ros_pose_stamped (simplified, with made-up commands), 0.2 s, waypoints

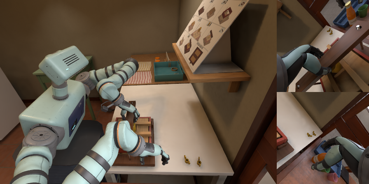R 534 -237 947, 0 0 -100, 99 12 0, 62, tips 13 2 105, 18 76 105, 4 77 105. L 424 -18 941, -7 1 -100, -100 -1 7, 34, tips 13 -14 104, 18 -61 105, 3 -61 105. Base. Camera 541 -542 1455, -10 83 -55, 99 6 -8
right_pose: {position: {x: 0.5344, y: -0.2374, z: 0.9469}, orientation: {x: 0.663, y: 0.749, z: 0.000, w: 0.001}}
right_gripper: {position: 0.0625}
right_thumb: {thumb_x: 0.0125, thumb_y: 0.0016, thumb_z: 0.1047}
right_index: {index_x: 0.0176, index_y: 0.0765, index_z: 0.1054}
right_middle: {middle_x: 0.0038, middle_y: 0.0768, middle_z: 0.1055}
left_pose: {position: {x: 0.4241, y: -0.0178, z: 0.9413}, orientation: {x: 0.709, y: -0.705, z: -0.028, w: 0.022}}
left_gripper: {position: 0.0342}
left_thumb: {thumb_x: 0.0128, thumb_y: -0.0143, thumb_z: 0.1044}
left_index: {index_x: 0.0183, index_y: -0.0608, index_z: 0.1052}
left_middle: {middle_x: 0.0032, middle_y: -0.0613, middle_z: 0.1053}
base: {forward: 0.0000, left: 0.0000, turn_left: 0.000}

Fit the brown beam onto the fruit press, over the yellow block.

right_pose: {position: {x: 0.5345, y: -0.2374, z: 0.9470}, orientation: {x: 0.663, y: 0.749, z: 0.000, w: 0.001}}
right_gripper: {position: 0.0628}
right_thumb: {thumb_x: 0.0123, thumb_y: 0.0017, thumb_z: 0.1047}
right_index: {index_x: 0.0176, index_y: 0.0761, index_z: 0.1054}
right_middle: {middle_x: 0.0038, middle_y: 0.0770, middle_z: 0.1055}
left_pose: {position: {x: 0.4247, y: -0.0182, z: 0.9297}, orientation: {x: 0.708, y: -0.705, z: -0.029, w: 0.023}}
left_gripper: {position: 0.0192}
left_thumb: {thumb_x: 0.0155, thumb_y: -0.0432, thumb_z: 0.0956}
left_index: {index_x: 0.0173, index_y: -0.0418, index_z: 0.0992}
left_middle: {middle_x: 0.0035, middle_y: -0.0503, middle_z: 0.1020}
base: {forward: -0.0001, left: 0.0000, turn_left: 0.000}
